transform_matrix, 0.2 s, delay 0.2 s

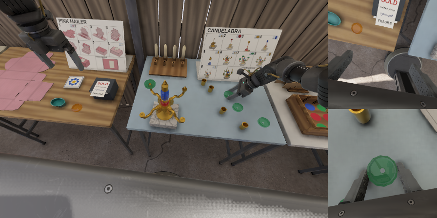R 675 -327 17, 13 41 -90, 95 -31 0, 55. L 474 421 314, 0 0 -100, 0 -100 0, 110. Base. Camera 120 9 638, 54 7 -84, 12 -99 0
right matrix: 0.280 0.951 0.135 0.675 0.856 -0.310 0.413 -0.327 0.434 0.000 -0.901 0.017; gripper: 0.055
left matrix: 1.000 0.000 -0.001 0.474 0.000 -1.000 0.000 0.421 -0.001 0.000 -1.000 0.314; gripper: 0.110
base: 0.000 0.000 0.000

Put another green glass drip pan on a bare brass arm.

right matrix: 0.280 0.951 0.135 0.636 0.857 -0.310 0.412 -0.295 0.433 0.000 -0.901 0.062; gripper: 0.045
left matrix: 1.000 0.000 0.000 0.474 0.000 -1.000 0.000 0.421 0.000 0.000 -1.000 0.314
